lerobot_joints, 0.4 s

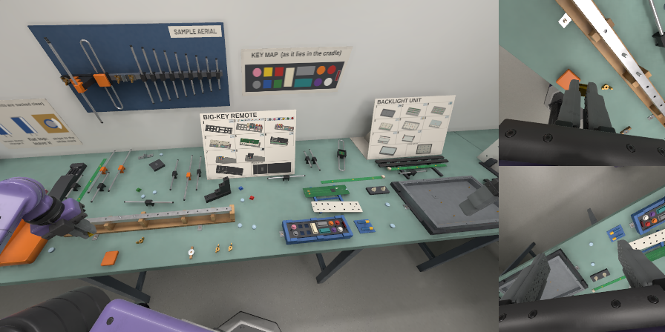R joints 148 74 46 95 -29 -128 62, 460 -450 1164, 0 0 -100, 0 100 0, 94. L joints 123 136 71 121 -59 -125 -92, 248 557 983, 10 -6 -99, 82 -56 12, 11. Torso joints 804. Base. Head 14 46. Camera 128 20 1522, 68 17 -72, 25 -97 0
{"right_j1.pos": 148.5, "right_j2.pos": 73.6, "right_j3.pos": 46.1, "right_j4.pos": 94.8, "right_j5.pos": -28.9, "right_j6.pos": -127.6, "right_j7.pos": 62.2, "right_grip.pos": 100, "left_j1.pos": 122.6, "left_j2.pos": 135.9, "left_j3.pos": 70.6, "left_j4.pos": 121.4, "left_j5.pos": -59.3, "left_j6.pos": -124.9, "left_j7.pos": -92.3, "left_grip.pos": 12, "t1.pos": 804.5, "forward.pos": 0.0, "left.pos": 0.0, "turn_left.pos": 0.0, "pan.pos": 14.2, "tilt.pos": 45.7}

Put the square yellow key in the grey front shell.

{"right_j1.pos": 148.5, "right_j2.pos": 73.5, "right_j3.pos": 46.2, "right_j4.pos": 94.7, "right_j5.pos": -28.8, "right_j6.pos": -127.7, "right_j7.pos": 62.2, "right_grip.pos": 100, "left_j1.pos": 118.0, "left_j2.pos": 124.4, "left_j3.pos": 63.0, "left_j4.pos": 138.6, "left_j5.pos": -64.5, "left_j6.pos": -114.7, "left_j7.pos": -57.7, "left_grip.pos": 9, "t1.pos": 803.7, "forward.pos": 0.0, "left.pos": 0.0, "turn_left.pos": 0.0, "pan.pos": 14.2, "tilt.pos": 45.7}
